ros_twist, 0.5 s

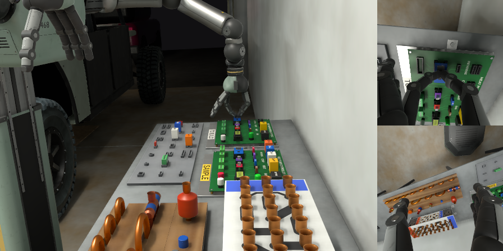R 403 -359 375, 0 0 -100, 0 100 0, 126, tips 0 -75 145, 23 74 147, 0 74 147, -23 74 147. L 509 492 53, 1 0 -100, 96 28 0, 0, tips 0 9 145, 23 -91 138, 0 -4 145, -23 -92 138. Base. Camera 928 -999 448, -37 89 -27, 93 37 -6

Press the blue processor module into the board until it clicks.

right_twist: {linear: {x: -0.001, y: -0.003, z: -0.001}, angular: {x: 0.00, y: 0.00, z: 0.00}}
right_gripper: {position: 0.126}
right_thumb: {thumb_x: 0.000, thumb_y: 0.000, thumb_z: 0.000}
right_index: {index_x: 0.000, index_y: 0.000, index_z: 0.000}
right_middle: {middle_x: 0.000, middle_y: 0.000, middle_z: 0.000}
right_ring: {ring_x: 0.000, ring_y: 0.000, ring_z: 0.000}
left_twist: {linear: {x: -0.001, y: -0.002, z: -0.023}, angular: {x: 0.00, y: 0.00, z: 0.00}}
left_gripper: {position: 0.000}
left_thumb: {thumb_x: 0.000, thumb_y: -0.040, thumb_z: -0.023}
left_index: {index_x: 0.000, index_y: 0.013, index_z: 0.009}
left_middle: {middle_x: 0.000, middle_y: 0.054, middle_z: -0.038}
left_ring: {ring_x: 0.000, ring_y: 0.010, ring_z: 0.004}
cmd_vel: {linear: {x: 0.000, y: 0.000}, angular: {z: 0.000}}
